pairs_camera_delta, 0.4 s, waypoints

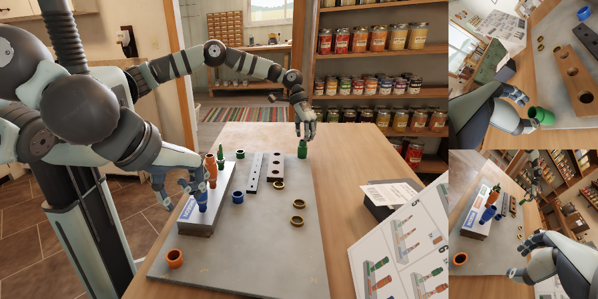R -67 77 398, 8 88 46, 74 -36 56, 34, tips 13 16 105, 20 62 105, 5 62 105, -8 34 56. L 272 -45 860, 8 89 45, -33 -41 85, 33, tips 13 -16 105, 20 -62 106, 5 -62 105, -8 -34 56. Base. Camera 460, -8 -89 -45

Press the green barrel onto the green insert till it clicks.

R: position x=+1 y=+0 z=+0 grip=+1 thumb thumb_x=+0 thumb_y=+0 thumb_z=+0 index index_x=+0 index_y=+0 index_z=+1 middle middle_x=+0 middle_y=+0 middle_z=+0 ring ring_x=+0 ring_y=+0 ring_z=+0 | L: position x=+3 y=+20 z=+13 rotation rx=+0.0 ry=+0.1 rz=+0.0 grip=-1 thumb thumb_x=+0 thumb_y=+0 thumb_z=+0 index index_x=+0 index_y=+0 index_z=+0 middle middle_x=+0 middle_y=+0 middle_z=+0 ring ring_x=+0 ring_y=+0 ring_z=+0 | base forward=+0 left=+0 turn_left=+0.0
